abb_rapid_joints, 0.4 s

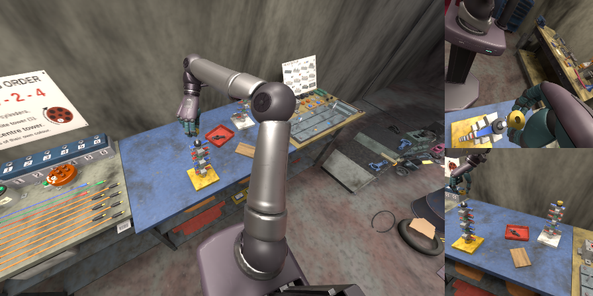R joints 22 41 47 63 1 109 -124, 505 72 1204, 0 0 -100, -84 55 0, 25, tips 15 26 124, 23 65 125, 6 66 125, -10 43 56, -22 42 51. Torso joints 754. Base. Head -19 48. Camera 17 127 1638, 63 -22 -75, -33 -94 0
MoveAbsJ [22.4,41.3,47.2,62.7,0.7,109.1,-124.2], vmax, fine, tool0;
g_MoveTo 25.0;
Set_thumb [15.3,25.7,123.9];
Set_index [23.4,65.1,125.2];
Set_middle [5.7,66.3,124.9];
Set_ring [-10.2,43.4,55.6];
Set_little [-22.2,42.0,50.5];
Set_torso [754.0];
Set_base [0.0,0.0,0.0];
Set_head [-19.5,48.3];

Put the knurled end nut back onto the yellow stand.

MoveAbsJ [22.8,41.8,47.0,64.6,0.3,107.1,-125.0], vmax, fine, tool0;
g_MoveTo 10.1;
Set_thumb [17.0,45.0,118.1];
Set_index [22.0,54.9,122.2];
Set_middle [5.5,57.2,121.7];
Set_ring [-10.5,42.8,55.9];
Set_little [-21.8,42.0,50.4];
Set_head [-19.4,48.3];
